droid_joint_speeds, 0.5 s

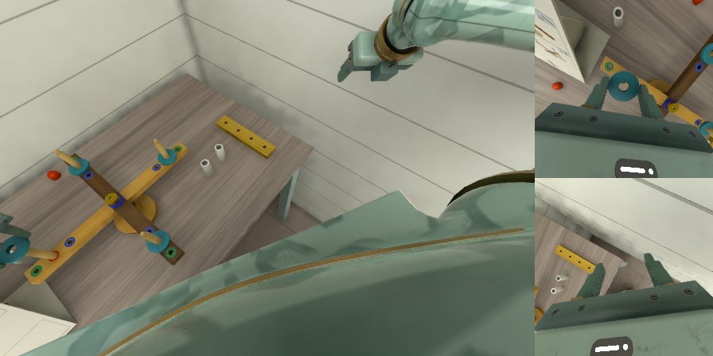R joints 79 83 -76 134 90 -98 -77, 412 -380 317, 47 -17 -86, -35 -94 -1, 68. L joints 49 80 -60 129 93 -103 -49, 357 395 213, 17 20 -97, 76 -65 -1, 50. Torso joints 420. Base. Camera 99 -25 638, 43 -18 -89, -39 -92 0

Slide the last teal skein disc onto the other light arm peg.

[0.00, 0.00, 0.00, 0.00, 0.00, 0.00, 0.00, 0.38, -0.08, -0.04, -0.03, -0.09, -0.14, 0.12, -0.07, 0.63, 0.000, 0.000, 0.000, 0.000]
